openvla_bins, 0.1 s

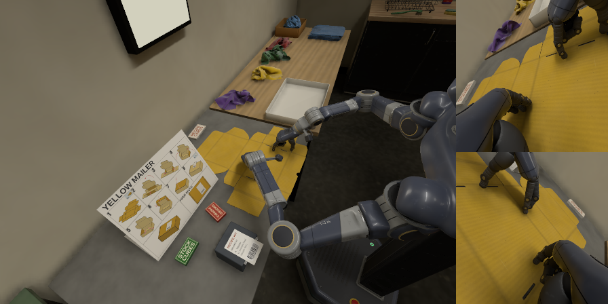R 286 -11 1106, 8 68 73, -99 -4 14, 50, tips 7 4 124, 14 94 125, 6 43 74, -10 40 66, -22 39 60. L 124 82 1037, 8 66 75, 10 74 -66, 96, tips 15 9 123, 21 -106 124, 4 -103 126, -13 -107 122, -28 -104 102. Base. Camera 834, -8 -68 -72

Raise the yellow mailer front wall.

130 131 125 129 131 131 136 129 128 128 128 128 128 128 128 128 128 128 128 128 128 128 128 130 127 128 131 131 222 128 128 128 128 128 128 128 127 128 128 128 128 128 128 128 128 128 128
